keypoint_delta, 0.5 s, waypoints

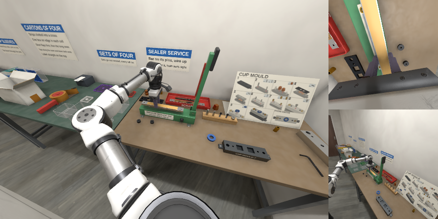R -46 428 550, 2 100 0, -26 0 -97, 29. Base. Camera 1335, 0 65 76, 100 0 0

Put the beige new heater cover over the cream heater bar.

R502499508493501473508501529 B500500500
